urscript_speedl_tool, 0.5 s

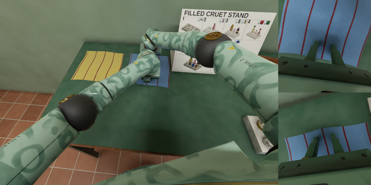R 68 507 617, 5 86 50, 100 -1 -9, 35. L 43 507 436, 5 91 42, 99 0 -10, 35. Base. Head -15 56. Camera 1326, 0 83 56, 100 0 0

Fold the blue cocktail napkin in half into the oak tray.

speedl(in_tool([0.001, 0.001, 0.001, 0.00, 0.00, 0.00]), a=5) # right
rq_move(198) # right
speedl(in_tool([0.000, 0.000, 0.000, 0.00, 0.00, 0.00]), a=5) # left
rq_move(199) # left
set_base([0.000, 0.000, 0.000])
set_head([0.00, 0.00])
